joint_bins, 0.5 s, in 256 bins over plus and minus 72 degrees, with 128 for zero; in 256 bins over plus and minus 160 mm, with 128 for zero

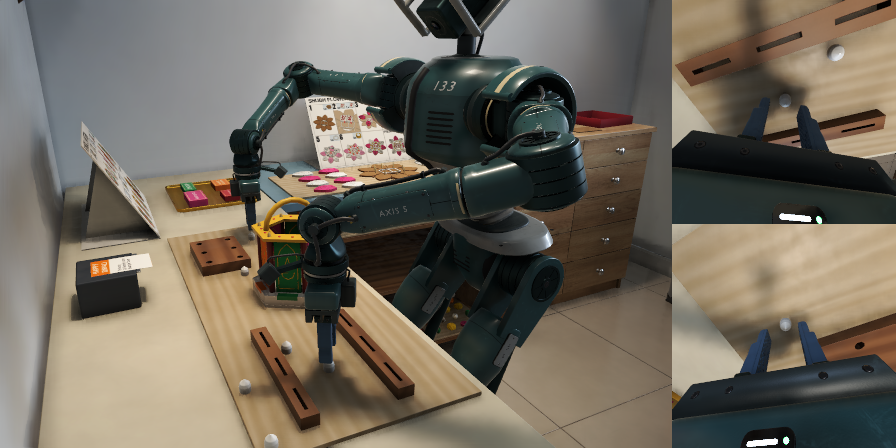R joints 103 62 -125 106 -91 66 52, 422 -327 834, 0 0 -100, 17 98 0, 38. L joints 87 53 -104 95 87 -74 12, 475 284 833, -1 0 -100, -51 -86 0, 38. Torso joints 368. Base. Camera 754 944 1294, -39 -86 -34, -91 41 -1

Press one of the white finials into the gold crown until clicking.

124 126 127 126 126 124 128 67 128 128 128 128 128 128 128 88 128 128 128 128
